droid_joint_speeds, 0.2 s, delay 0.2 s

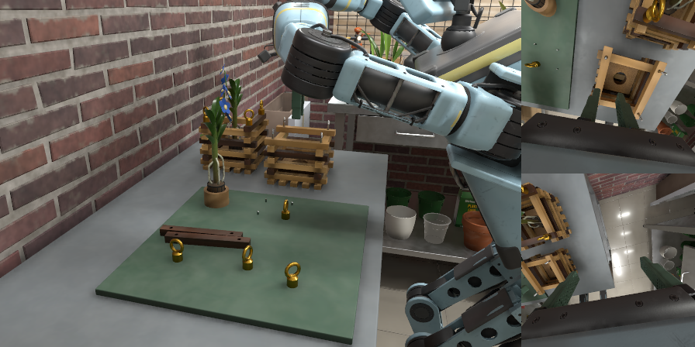R joints 158 41 -103 80 -64 106 -140, 534 -283 287, 0 0 -100, 0 -100 0, 110. L joints 138 18 -86 95 -73 98 -99, 471 38 183, 1 0 -100, 3 -100 0, 29. Torso joints 357. Base. Camera 253 1066 433, 27 -89 -36, -96 -29 0

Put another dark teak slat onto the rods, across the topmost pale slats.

[0.00, 0.00, 0.00, 0.01, 0.00, 0.00, 0.00, 0.00, -0.15, 0.75, 0.02, 0.40, -0.13, 0.05, -0.28, 0.76, 0.000, 0.000, 0.000, 0.00]
